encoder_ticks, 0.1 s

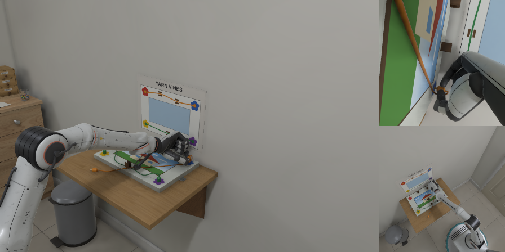R joints -7 24 92 -106 21 36, 862 -12 41, 53 -68 -51, 80 59 6, 1, tips 24 49 155, 26 80 157, 9 64 89, -15 61 80, -31 60 72. Torso joints 237. Base. Camera -66 -666 690, 75 54 -39, 60 -80 4
1964,2326,3092,841,2282,2455,1,24,49,155,26,80,157,9,64,89,-15,61,80,-31,60,72,237,0,0,2048

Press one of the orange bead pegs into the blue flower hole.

1964,2328,3094,833,2283,2464,0,28,72,143,31,58,143,9,64,89,-15,61,79,-31,59,73,237,0,0,2048
